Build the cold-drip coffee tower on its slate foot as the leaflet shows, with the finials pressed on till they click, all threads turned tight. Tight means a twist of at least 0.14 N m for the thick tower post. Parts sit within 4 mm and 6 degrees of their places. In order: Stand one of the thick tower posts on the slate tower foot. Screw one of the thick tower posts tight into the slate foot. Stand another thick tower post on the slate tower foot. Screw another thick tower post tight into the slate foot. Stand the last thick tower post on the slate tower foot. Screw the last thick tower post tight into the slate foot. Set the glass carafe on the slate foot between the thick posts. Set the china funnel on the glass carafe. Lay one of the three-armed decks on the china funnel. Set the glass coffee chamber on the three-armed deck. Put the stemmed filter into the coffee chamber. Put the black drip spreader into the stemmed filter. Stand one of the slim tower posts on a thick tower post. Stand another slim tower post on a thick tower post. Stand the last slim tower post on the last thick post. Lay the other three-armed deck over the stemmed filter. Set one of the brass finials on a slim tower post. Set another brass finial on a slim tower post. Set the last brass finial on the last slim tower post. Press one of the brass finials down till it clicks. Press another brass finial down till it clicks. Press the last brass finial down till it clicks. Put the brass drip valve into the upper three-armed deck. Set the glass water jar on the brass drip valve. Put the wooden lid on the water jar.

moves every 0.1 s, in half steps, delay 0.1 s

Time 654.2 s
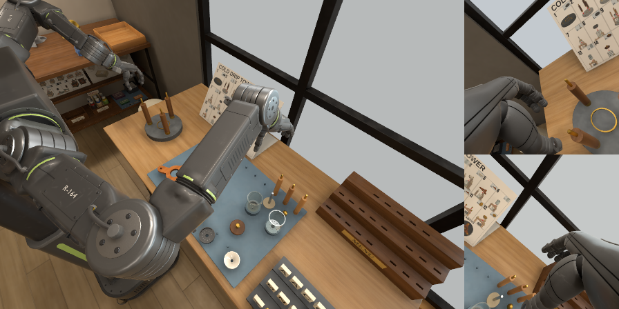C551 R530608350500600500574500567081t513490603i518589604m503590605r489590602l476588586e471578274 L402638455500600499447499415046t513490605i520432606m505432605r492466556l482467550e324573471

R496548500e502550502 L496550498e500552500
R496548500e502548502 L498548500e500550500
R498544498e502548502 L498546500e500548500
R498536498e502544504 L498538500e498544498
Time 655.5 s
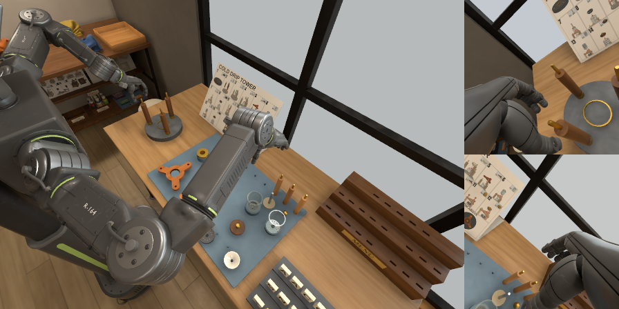C551 R530620350500600500574500567081t513490603i518589604m503590605r489590602l476588586e471591274 L402655455500600499447499415039t513487605i520436606m505435605r492466556l482467550e325588471

L496564500t500496500
L496554498t500493499i499505499m500503499r500500499l500500499
L498534498t500499500i500501500m500501500r500500499l500501500
Lt500499500r500500499e510500502
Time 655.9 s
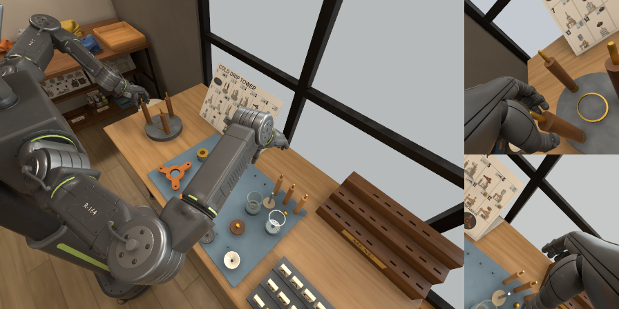C551 R530620350500600500574500567081t513490603i518589604m503590605r489590602l476588586e471591274 L402664455500600499447499415030t513482604i520440605m505439605r492466555l482467550e328593472

Lr500500501
Lr500500501
hold
Lt500497500i500505500m500503500
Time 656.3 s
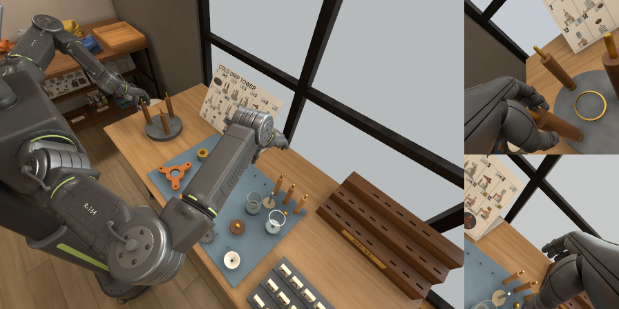C551 R530620350500600500574500567081t513490603i518589604m503590605r489590602l476588586e471591274 L402666455500600499447499415031t513482605i520439606m505439605r492466556l482468550e329592472

L498500500500502500500t500495500i500507500m500505500
L498500500500504500500t500495500
L496498500500506500500t500495500i500503499m500505500
L496498500500512500500t500497499i499504499m500501499r500500499
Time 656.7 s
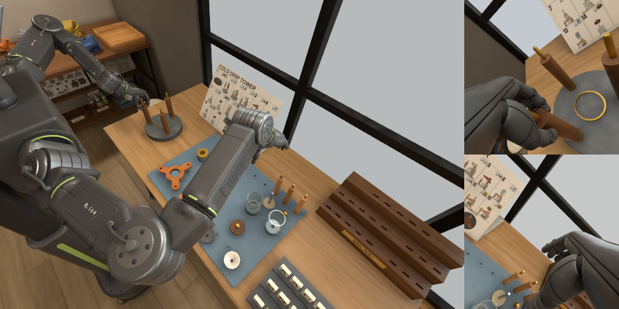C551 R530620350500600500574500567081t513490603i518589604m503590605r489590602l476588586e471591274 L402666455500600499445499416022t513478605i521444606m505443605r492466556l482468550e328593472

L496498500500528498500t500490497i499507498m500504498r500500498l500499498
L496500498500550498500t501483495i498511497m500507497r500500497l501500498e444514491
L496500498500580500500t501481494i498512496m500508497l501500498e414536483
L496500500500606500500t501481494i498513496m500509497r500500498l501500498
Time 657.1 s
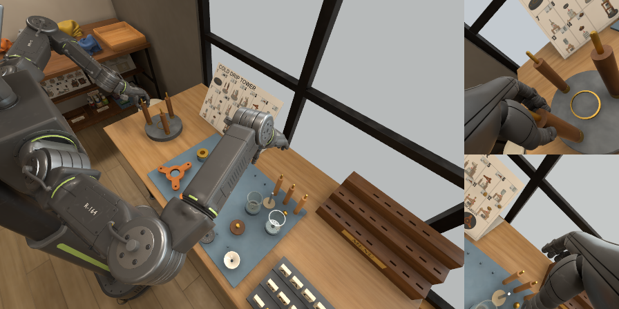C551 R530620350500600500574500567081t513490603i518589604m503590605r489590602l476588586e471591274 L402666455499600499425499434019t513475604i520445606m505444605r492466553l483467548e320595471

L494500500500620500500m500510497r500500498l500500498e418532475
L496500502500622498500t502483494r500500498l500500498
L496500502498618496500m500509497r500500498l500500498
L498498504498614496500t502485495i498512497r500500498e502500502
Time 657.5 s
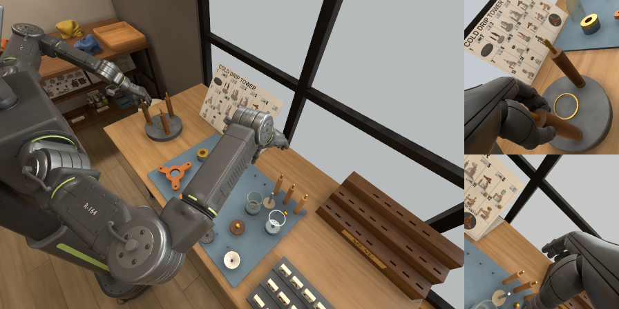C551 R530620350500600500574500567081t513490603i518589604m503590605r489590602l476588586e471591274 L401666455498600500400498500018t513475604i521445606m505443605r492467551l482467546e309598468

L498500504498616496500t502486495r500500498l500499498
L500500502498622496500r500499498
L500498502496628496500t500487496i498511496m500508497
L500498500496632498500m500507498r500499499l500499499
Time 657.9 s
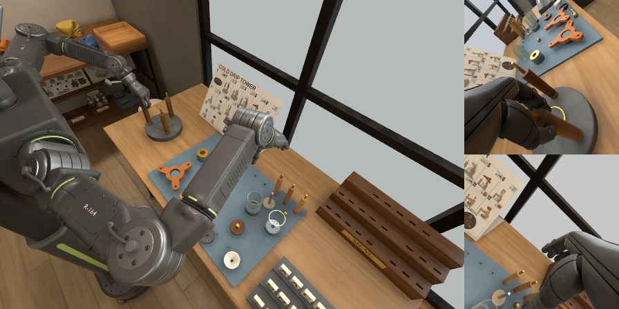C551 R530620350500600500574500567081t513490603i518589604m503590605r489590602l476588586e471591274 L401666456499600501424499565018t514475604i521445606m505444605r492466549l482466544e315599470

L500498500496632498500t500488497i498511497r500499499e602504521
L500498498498632500500t500487496
Re500498500 L502500498498632500500t500485496i498511497l500499499e624474508
L502500496500632500500e636446498
